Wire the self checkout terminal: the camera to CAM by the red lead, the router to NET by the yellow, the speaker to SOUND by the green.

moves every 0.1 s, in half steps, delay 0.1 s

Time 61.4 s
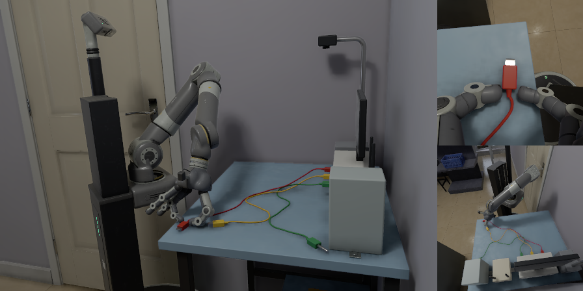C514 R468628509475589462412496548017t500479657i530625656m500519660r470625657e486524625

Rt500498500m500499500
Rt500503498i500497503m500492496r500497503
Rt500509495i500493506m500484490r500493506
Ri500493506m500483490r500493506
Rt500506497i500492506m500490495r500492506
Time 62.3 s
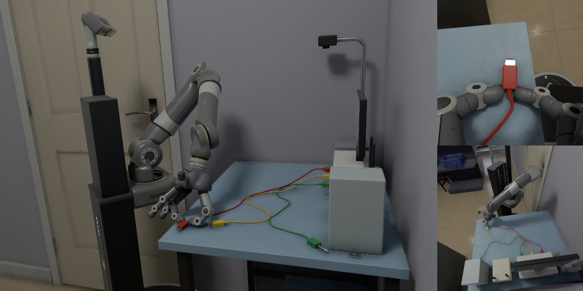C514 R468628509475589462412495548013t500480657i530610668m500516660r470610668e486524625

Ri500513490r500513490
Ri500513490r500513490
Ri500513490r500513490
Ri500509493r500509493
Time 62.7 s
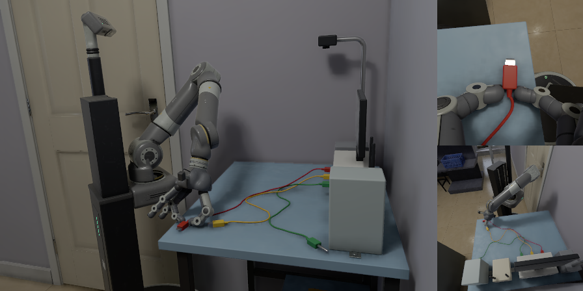C514 R468628509475589462412495548013t500480657i530619661m500516660r470619662e486524625

Ri500505496r500505496
Ri500504497r500504497
hold
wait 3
R502474502
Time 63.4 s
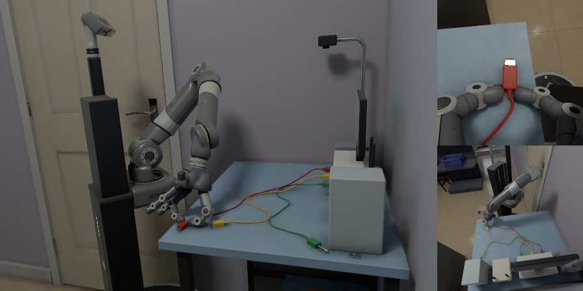C514 R468628509475589462412495548013t500480657i530627655m500516660r470626655e486524625

R508450507500498500500
R529446529500488500500
R552454552500478500500e453486567
R570472569500472500500e447490577
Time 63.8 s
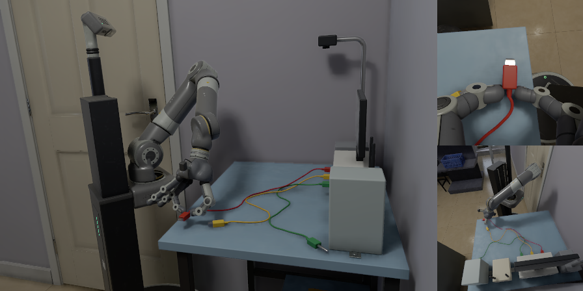C514 R473618514477589460409496542013t500479657i530627655m500516660r470626655e479522636

R578488577500470500500
R582494578500468500500
R582494578500466500500
R582496576502466498500
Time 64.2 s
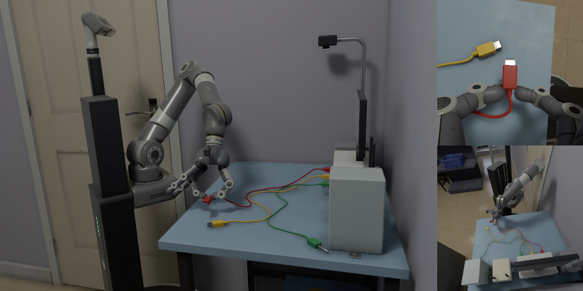C514 R491615531487589455402496519013t500479657i530627655m500516660r470626655e468523652

R582496576502466498500e448492536
R582496576502466500500e451492529
R582496578502466498500e458496523
R582496578502468498500e463496518
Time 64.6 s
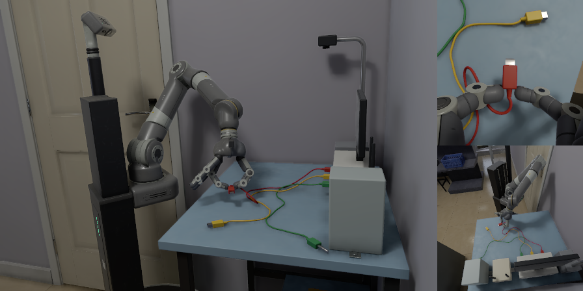C514 R512614550502589454401497490013t500479657i530627655m500516660r470626655e458522660

R582496576502468498500
R582496576502466498500
R582498576502466500500
R582498576502466500500
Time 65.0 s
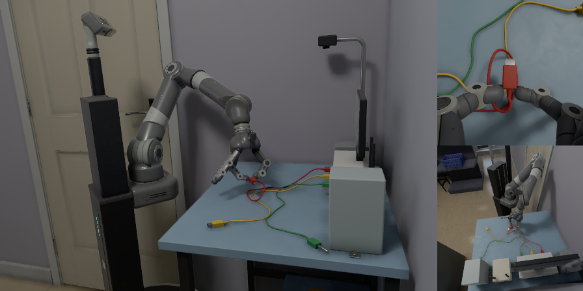C514 R530613568513589456406497465013t500479657i530627655m500516660r470626655e452522662

R584498576502466498500
R582498576502466498500e496490489
R580500575502466498500
R582500575502466498500
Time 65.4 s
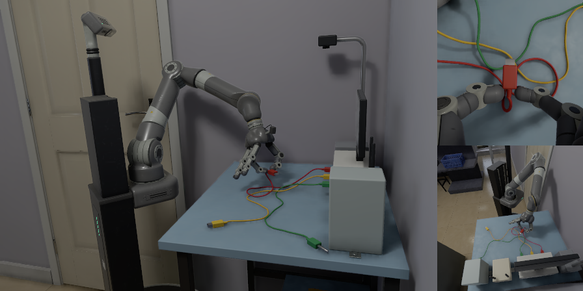C514 R547613583523589461417497445013t500479657i530627655m500516660r470626655e452521661

R582500576502466498500
R582502576502466498500
R582502575502468498500
R583502574504468499500
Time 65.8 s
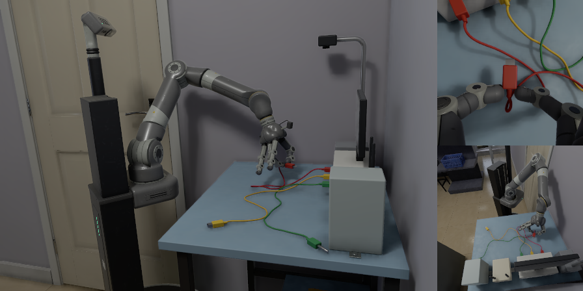C514 R568613603534589469436498423013t500479657i530627655m500516660r470626655e457522660

R583502574504466499500
R581502573502466498500
R581502573502466498500
R583508564502470498500
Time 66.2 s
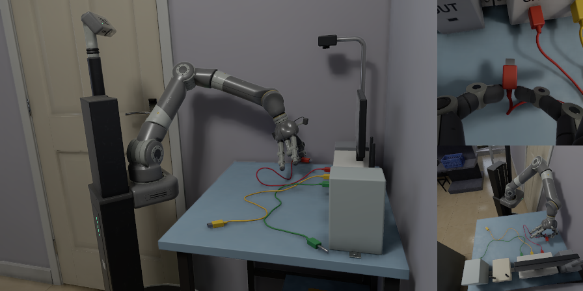C514 R586614620540589480458499409013t500479657i530627655m500516660r470626655e466525657

R580514546503476497500
R562520521502486498500
R539520500502494498500
R517512494
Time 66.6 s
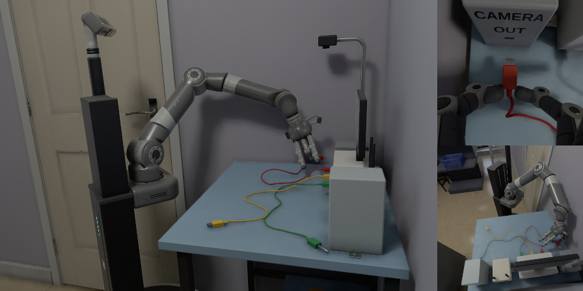C514 R599617627543589485468500405013t500479657i530627655m500516660r470626655e476531655

R505504495
hold
hold
hold
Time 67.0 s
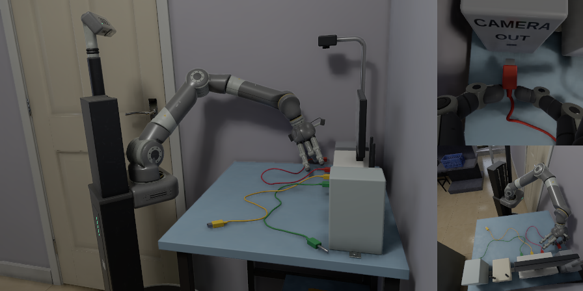C514 R601618626543589486469501405013t500479657i530627655m500516660r470626655e477532654

R503498497
R509498496502500500500
R511500496504502499500
R511500496
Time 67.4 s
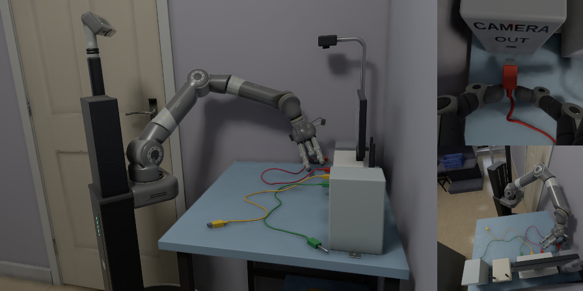C514 R602618625544589487468502405013t500479657i530627655m500516660r470626655e478532653

R510500498
R510500498
R509500496
R511500496
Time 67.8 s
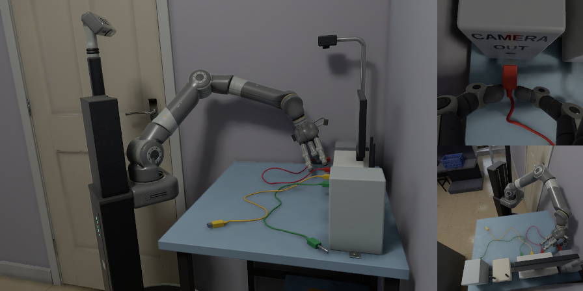C514 R605618625544589487468502405013t500479657i530627655m500516660r470626655e480533653

R512500497
R510500498
R509500496
R511498496
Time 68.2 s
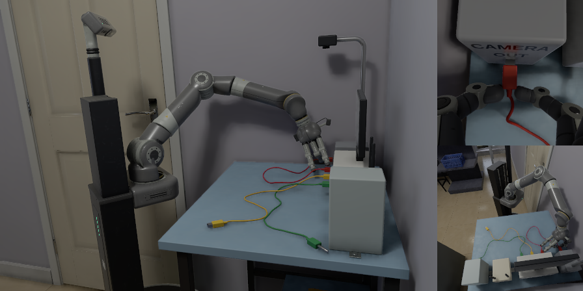C514 R606618624544589487468502405013t500479657i530627655m500516660r470626655e482535652

R513500495
R515500495
R519500494
R521500491
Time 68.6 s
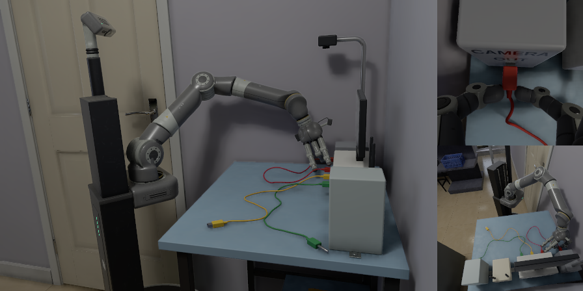C514 R608618624544589487468502405013t500480657i530627655m500517660r470626655e484535651

R523502491
R523504491
hold
hold
